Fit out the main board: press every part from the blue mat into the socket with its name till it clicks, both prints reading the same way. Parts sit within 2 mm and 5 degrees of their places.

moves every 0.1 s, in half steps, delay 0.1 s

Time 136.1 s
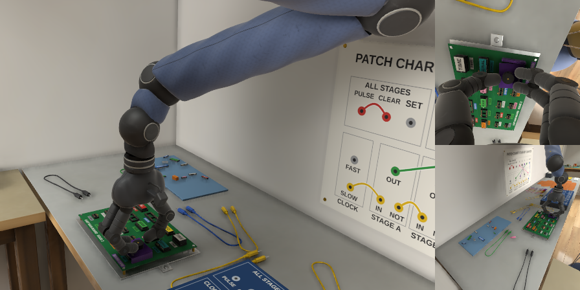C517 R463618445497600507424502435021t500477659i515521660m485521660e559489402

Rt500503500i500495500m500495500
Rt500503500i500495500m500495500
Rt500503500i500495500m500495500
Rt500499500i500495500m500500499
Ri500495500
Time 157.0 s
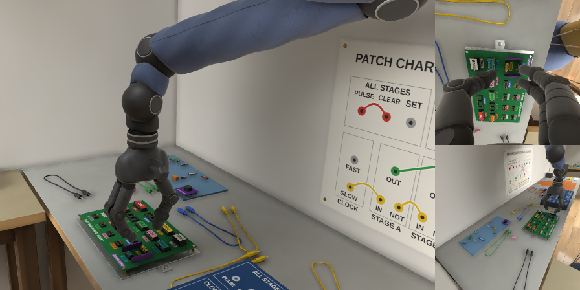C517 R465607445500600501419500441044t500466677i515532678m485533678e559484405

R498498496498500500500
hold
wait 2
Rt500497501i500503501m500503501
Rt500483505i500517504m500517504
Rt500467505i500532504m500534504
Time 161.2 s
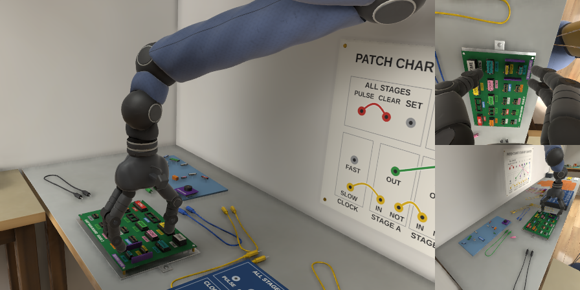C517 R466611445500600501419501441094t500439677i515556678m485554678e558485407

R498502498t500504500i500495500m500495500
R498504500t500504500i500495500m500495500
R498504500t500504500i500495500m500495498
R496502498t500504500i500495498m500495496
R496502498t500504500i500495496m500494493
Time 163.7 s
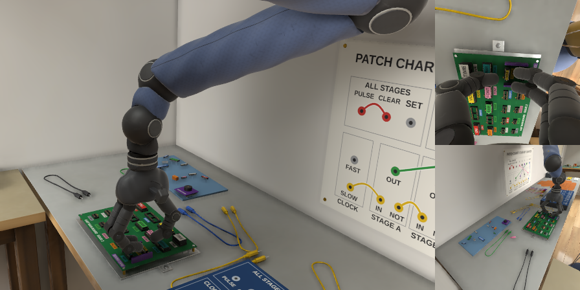C517 R466618445500600501419501441023t500473659i515519660m485517660e557489407

Rt500505500i500495500m500495500
Rt500505500i500495500m500495500
Rt500505500i500495500m500495500
Rt500505500i500495500m500495500
Rt500505499i500495500
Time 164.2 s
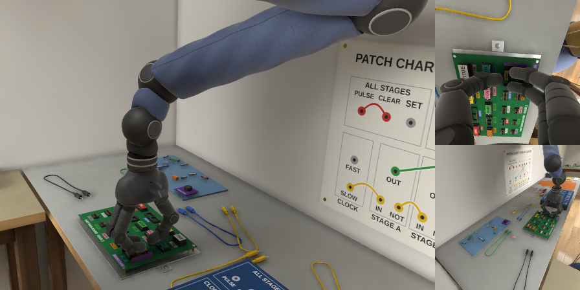C517 R465619445500600501419501441008t500480659i515512660m485510660e557489407

R498496502t500506499
Rt500505500
Rt500505500
Rt500505500
Rt500501499i500499499m500499499
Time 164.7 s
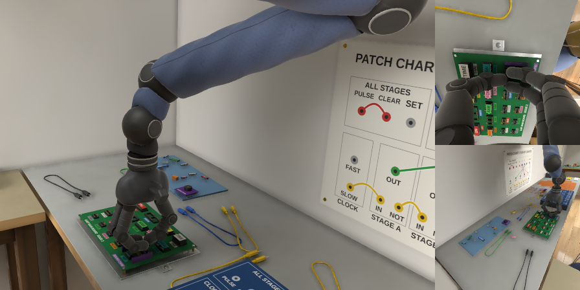C517 R466618445500600501419501441000t500488659i515507660m485507660e557489407

R496498498t500502498i500497498m500497498
Rt500503497i500495498m500496498
R498500498t500504497i500496498m500496498
R498500498
Rt500500501i500500501m500500501
R498502498t500499501i500501501m500501501
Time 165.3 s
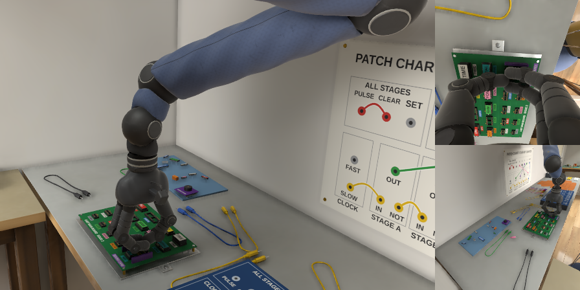C517 R465619445500600501419501441000t500491657i515504659m485504659e557489407

R498506498
R498510498
R498512500
R498518500t500502499i500499499m500499499
R498524500t500505498i500497499m500497499
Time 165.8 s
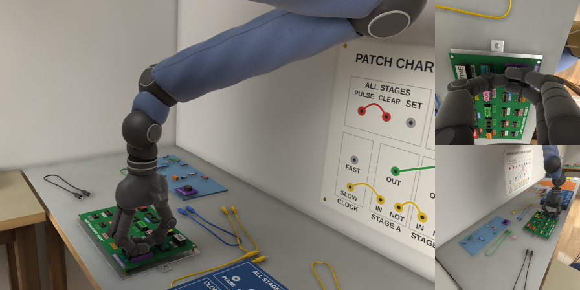C517 R465621445500600501419501441000t500490657i515505659m485505658e557490407

R498528500498502500500
R498532500
R498534500
R500530500
R500522500
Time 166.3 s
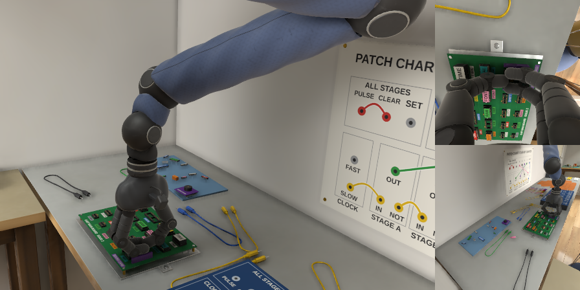C517 R465621445500600501419500442000t500490655i515505656m485504656e557490407

R498510500
R498500500
R498492500t500503500e500492500
R498486498500500498500t500499500i500501500m500502501e502488500
R496484498t500494501i500508501m500508501
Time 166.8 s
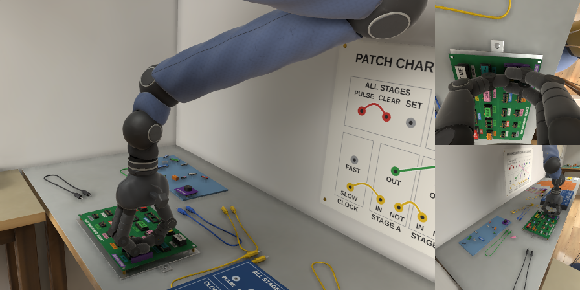C517 R466620445500600500419500442000t500492657i515504659m485504658e557490407

R496488498t500490502i500512502m500512502
R496494498i500511502m500511502
Rm500507501
Ri500503500
R498496502500502500500
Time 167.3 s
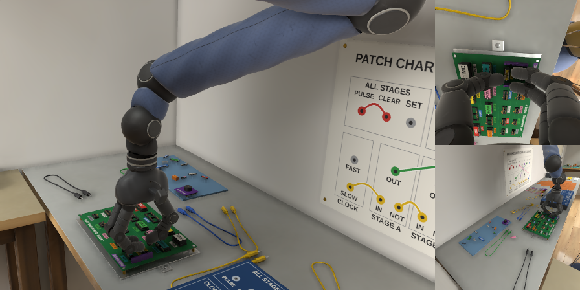C517 R465619445501600501419501442011t500482659i515516660m485516660e557489408

R499490516500508500500
R503484536500516500500
R510482568500528500500
R513484594500540500500
R514486611500548500500e486488548
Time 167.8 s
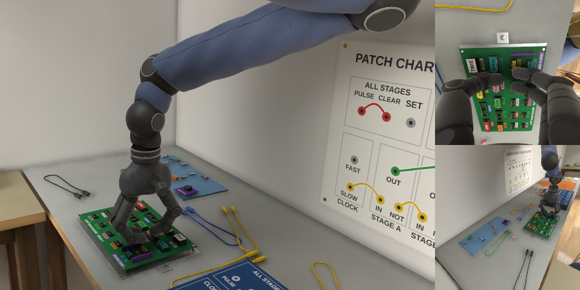C517 R467616453500600500412500452013t500482659i515517660m485517660e556487411

R516488613500550500500e482486553
R516488617500550500500e482488553
R516492613500548498500
R518494613502548498500
R516496615502550498500
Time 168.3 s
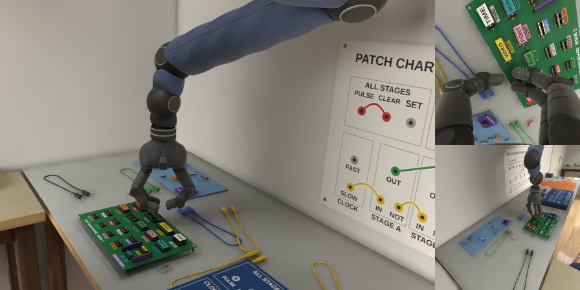C517 R471614484500600499400500496013t500482659i515517660m485517660e551485427

R516498615502550500500e472502557
R516500615502550500500
R518500615502550498500
R518502613500548498500
R516506613500548498500e460514561
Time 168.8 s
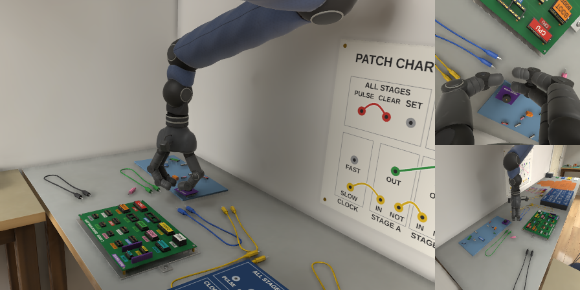C517 R476614516500600499409500542013t500482659i515517660m485517660e543486442

R514508613502550498500e456514563
R516510615502550498500e450520564
R516512613502548498500e446522564
R516514611502548498500e442522564
R516516603504544498500
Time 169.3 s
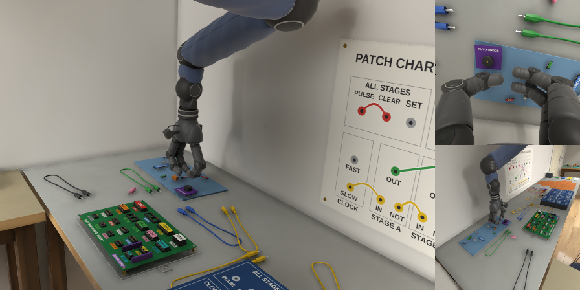C517 R481617547499600498438501578013t500482659i515517660m485517660e530490460

R511516576502534498500
R506514548502522498500
R501508522
R500502504502502498500
R498496498502500498500
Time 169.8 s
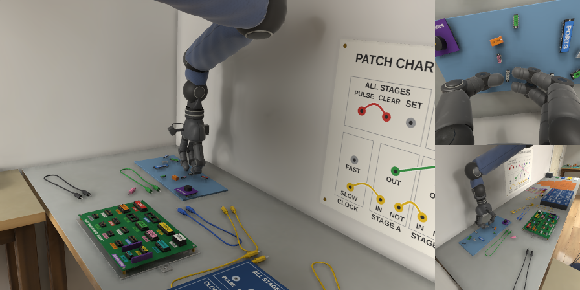C517 R484622566499600499462501592013t500482659i515517660m485517660e519495471

hold
R498498498
R498502498
R498506498502498500500
R498508500
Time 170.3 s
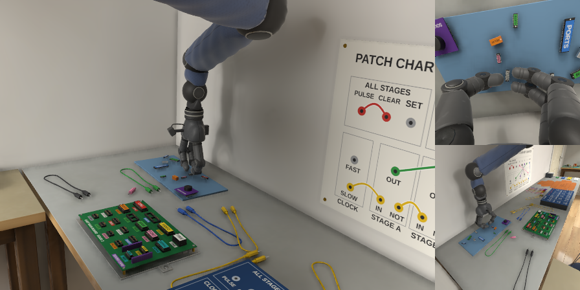C517 R484622566500600499462500592013t500482659i515517660m485517660e519495471

R498508500
hold
hold
Rt500505500i500495500m500496500
Rt500506500m500495500
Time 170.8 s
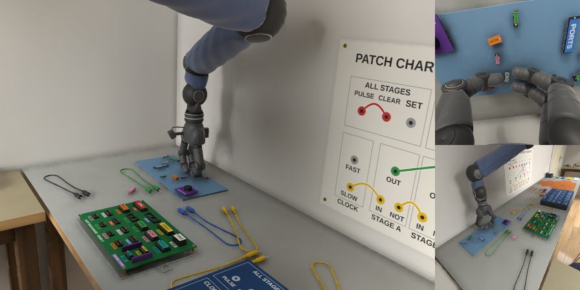C517 R484624566500600500461500592013t500482659i515517660m485517660e519497471

R498498498t500506500i500495500m500495500
Rt500504500i500495500m500495500
Rt500504500i500495500m500495500
Rt500499500i500499500m500499500
Rt500501498i500498498m500499498
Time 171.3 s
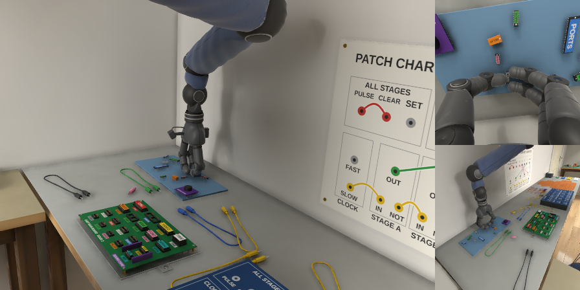C517 R484624566500600500461500592001t500488659i515511661m485512661e519497471

Rt500502497m500498498
Rt500504497i500497498m500497498
hold
Rt500505498
Ri500496498m500496498
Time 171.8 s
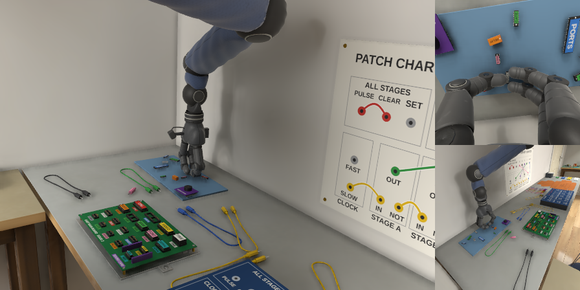C517 R484624566500600500461500592002t500487659i515511660m485511660e519497471

Rt500506497i500495498
R498494498m500495498
R498486498i500494497
R496476496500498498500t500507496
R489470484500490498500m500494497
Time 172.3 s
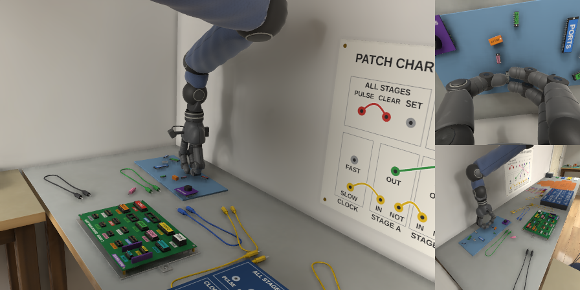C517 R484623566500600500461500592001t500487659i515511660m485511660e519496471

R477468467500480500500t500508495i500493496
R462474443500464500500m500493497e525482479
R451480420498448500500e529480473
R441482408498440500500t500509494i500492495m500493496e529480473
R439480406498438500500e529482471
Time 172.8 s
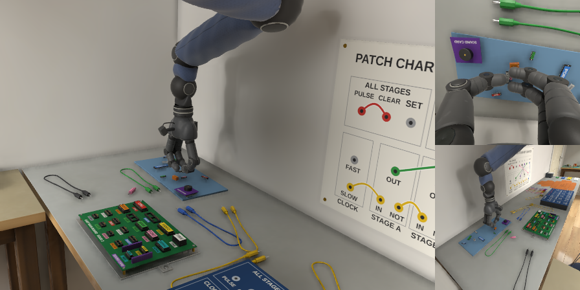C517 R476617552501600501434500575001t500487659i515511660m485511660e526491465

R437484404498438502500e525490473
R437488402498436502500e521490477
R439490404498438500500e517494481
R437492406498436500500e513498484
R437498404498436502500e508500488
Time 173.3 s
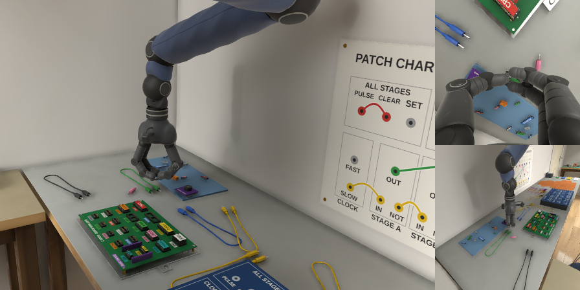C517 R460613526501600501403501525001t500487659i515511660m485511660e533487458

R437500404498438502500e506498492
R437504404498438500500
R437506404498438500500
R441512406498440500500
R445514414498444500500e494516506
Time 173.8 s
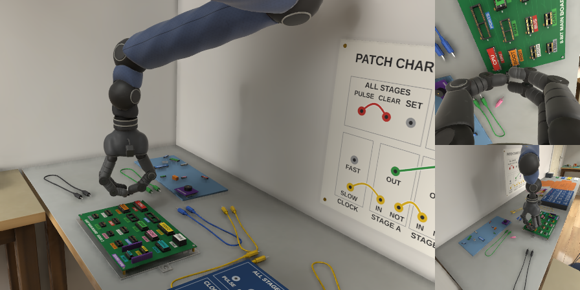C517 R444615500501600501406501467001t500487659i515511660m485511660e533487457

R458516435498456500500e492514508
R471514457500472500500e496514502
R485508477500486502500e500512494
R494502492e504504492
hold
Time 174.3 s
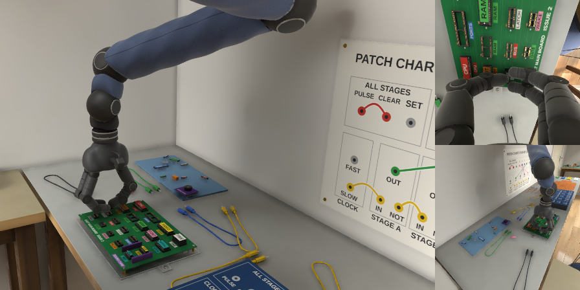C517 R436619487500600501419501441001t500487659i515511660m485511660e531491459

hold
R498500500
R498504500
R498506500
R498506498
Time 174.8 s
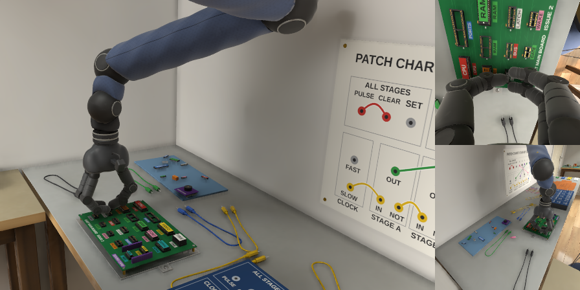C517 R436620487500600501419500441001t500487659i515511660m485511660e531491459

R498508498
R498512498500500498500
R498518498
R498524498
R498528498t500511495i500491497m500492497
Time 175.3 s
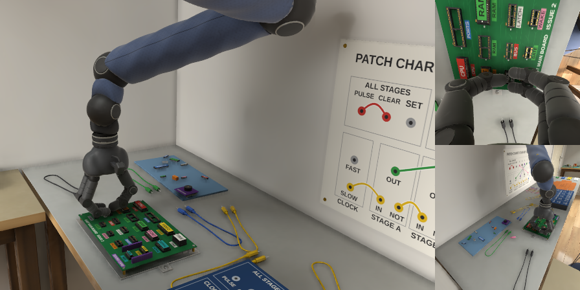C517 R436621487500600501419501441002t500487657i515511659m485511659e531493459

R498532498
hold
hold
R498520498
R498510498t500508498i500493498m500493498
R498500498t500503499i500497499m500498499
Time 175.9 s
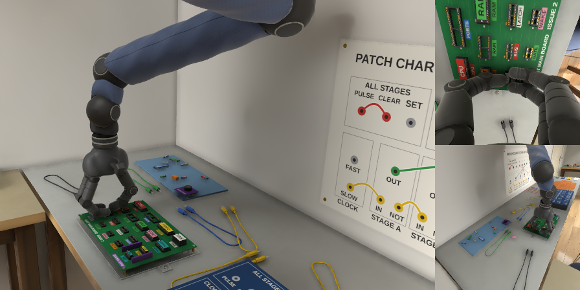C517 R436622488501600502419501441002t500487657i515511659m485511659e531493459

R498492498t500499499i500500499m500500499
R498490498t500497499i500502499m500502499
Rt500496499i500503499
Rt500498500i500502500m500502500
Rt500498501i500503501m500503501
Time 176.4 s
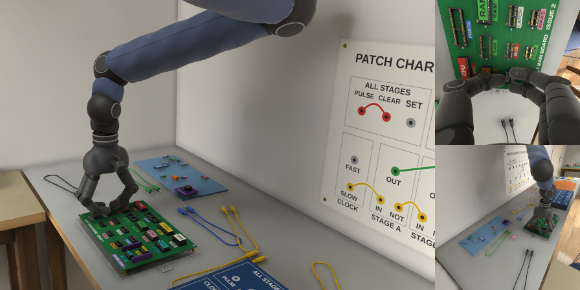C517 R436621488500600501419501441006t500485656i515513658m485513658e531493459

hold
R498494498t500498502i500502501m500502501
R498490502498500500500m500502501
R501484516498492500500i500501501
R505480536500482500500t500498501i500502501m500502501e500478506
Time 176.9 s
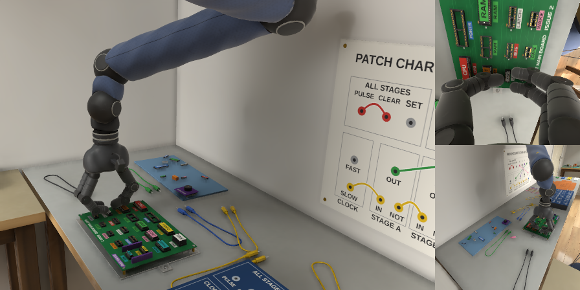C517 R436619488500600500420500441011t500482658i515516660m485516659e531492459

R514480567500468500500e498470512
R519482591500456500500t500499500e491472518
R522482607500450500500i500501500e485474524
R522484609500448500500e479474529
R524488611502446500500e473478533
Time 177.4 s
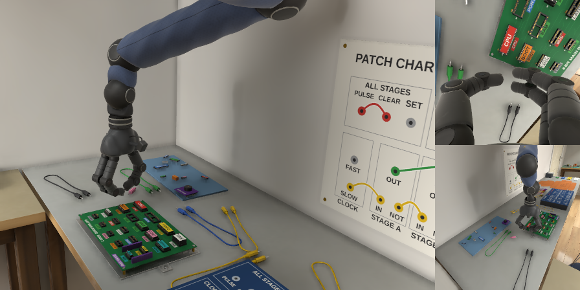C517 R441615510500600499446499416014t500481658i515518660m485517660e528485464

R524494611502446500500e471478535
R524496611502446500500
R524498611502446498500
R524502611502446498500
R522504611504446500500
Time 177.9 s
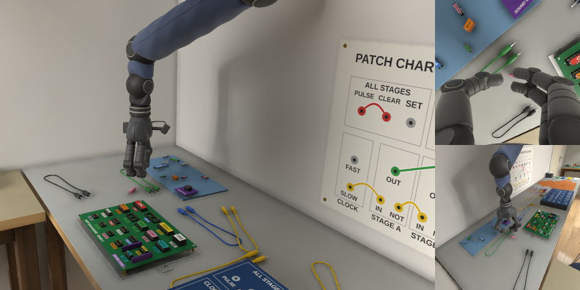C517 R448615541500600499494499400014t500481658i515518660m485517660e519479474

R524508611504446500500e446492546
R526512611502446498500e434494552
R522514607502448498500e428504554
R521518599502452498500e426512550
R515518575504462498500e441510536
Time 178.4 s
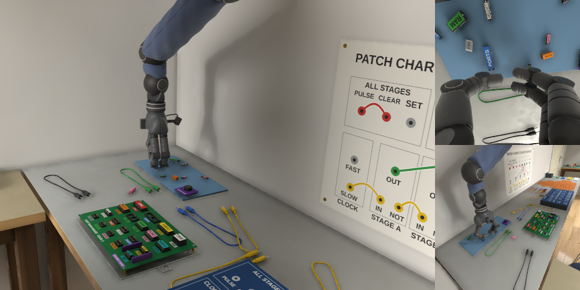C517 R455618571500600499542499409014t500481658i515518660m485517660e503477488

R508516548504474500500
R505510520
R502502504502498498500
R498498496502500498500
R496498496
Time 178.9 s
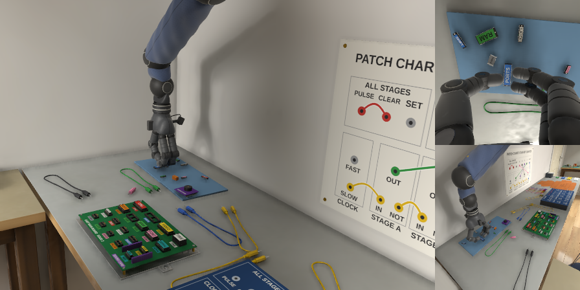C517 R457622580500600500556500417014t500481658i515518660m485517660e494479493

hold
hold
hold
R498498496
hold
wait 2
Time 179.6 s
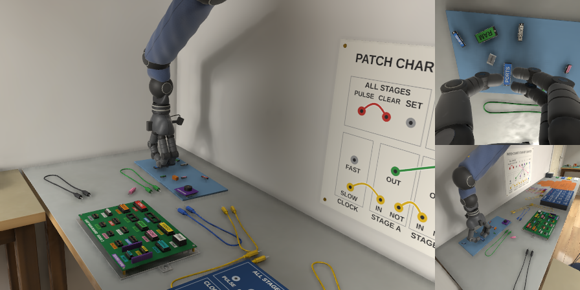C517 R457622580500600500556500417014t500481658i515518660m485517660e494479493

R498502500
R498506500
R498508498
R498508498
R498504498
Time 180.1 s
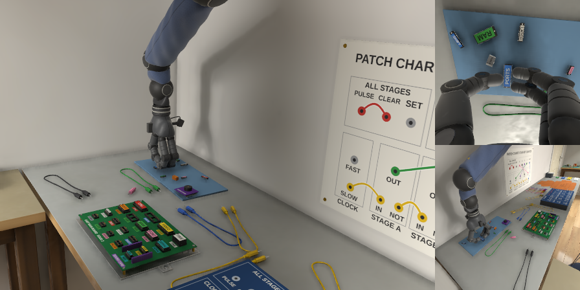C517 R457624580500600500556500417014t500481658i515518660m485517660e494480493

R498500498
Rt500504500i500495500m500496500
Rt500505500m500495500
Ri500495500m500495500
Rt500500499i500499499m500499499
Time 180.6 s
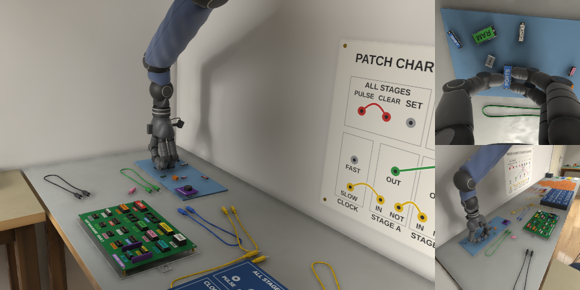C517 R457624580500600500556500417010t500483659i515515661m485515661e493481494

Rt500502498i500497498m500498498
hold
Rt500504498m500498499
Ri500497499m500497499
hold
Rt500505498
Rt500506497i500496498m500496498
R498496498i500495498
R498488498t500507497m500495498
R498478496t500507496i500494497
R499472480500508500500m500494497
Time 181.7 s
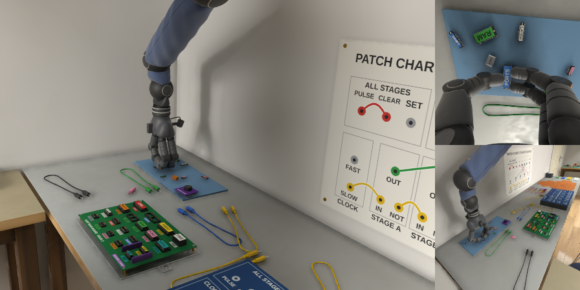C517 R457623580500600500556500417009t500483659i515515660m485515660e494480493

R501472458500518500500t500508495i500493497m500493497
R504474428500532500500t500509495
R505476404500544500500
R506478386498550500500t500510494i500492496m500492496
R504480382498554502500e576506437
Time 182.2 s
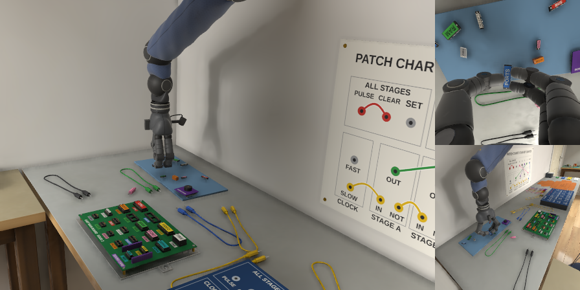C517 R458617563501600501532501405009t500483659i515514660m485514660e508477484

R504484382498554502500e570506436
R506488382498554500500e568510430
R506492380498554500500e562512432
R506496380498554500500e558512432
R506500378498556502500e554518430
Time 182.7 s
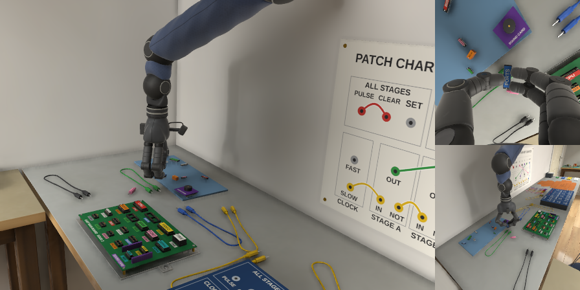C517 R461614531501600501482501402009t500483659i515514660m485514660e528477465

R506500382498554502500e553516428
R506504380498554500500e549520428
R504508382498554500500e544518429
R506510386498552500500e540520429
R506512394498548500500e536516433
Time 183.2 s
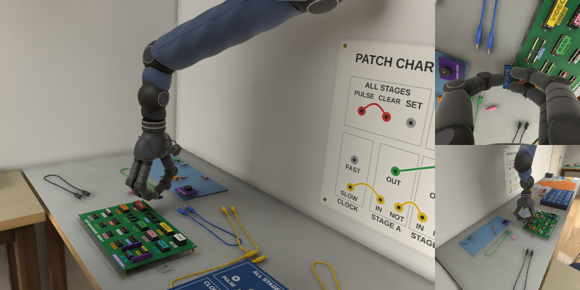C517 R463615499500600501436501423009t500483659i515514660m485514660e542482446

R503516418498538500500
R502516448498524500500
R499510472498512502500
hold
hold
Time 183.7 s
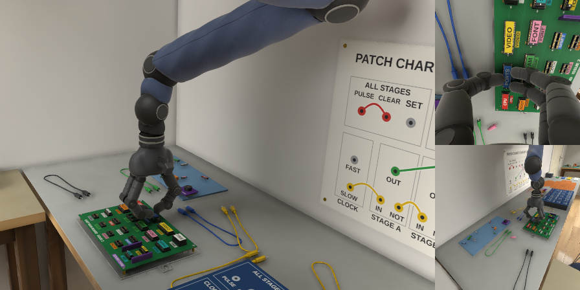C517 R464619483500600500418500442009t500483659i515514660m485514660e548485435

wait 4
R498496500
hold
hold
hold
R498500500
R498504500500500498500
R498506498
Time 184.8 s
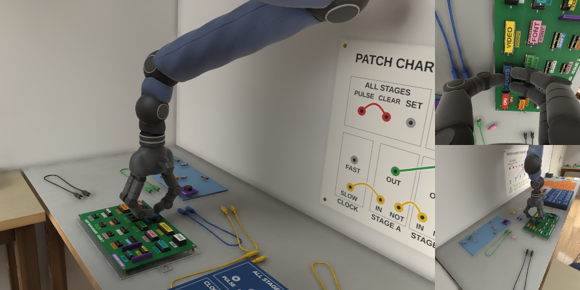C517 R464619484500600500419500442009t500483659i515514660m485514660e548485434

R498508498
R498510498
R498512498
R498518498
R498526498
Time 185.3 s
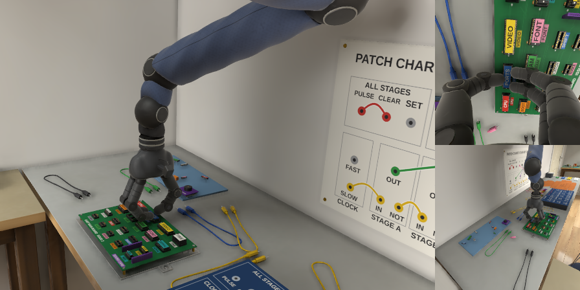C517 R464621484500600500419501442009t500483658i515515660m485515660e547486435

R498530498500500500500
R498532498
R498534498
R498532500
R498522498
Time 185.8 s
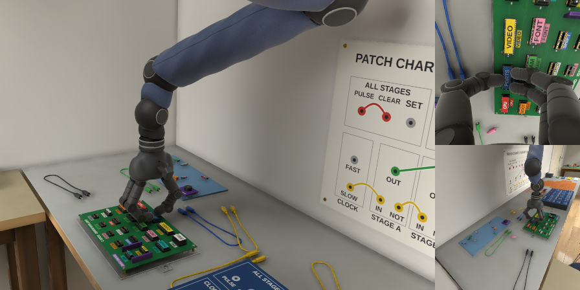C517 R464622484500600500419500442010t500482656i515514657m485514658e547487435

R498510498t500508498i500494499m500494499
R498500498t500503499i500498499m500498499
R498492498t500499499i500500499m500500499e504492496
R498492500m500500499
hold
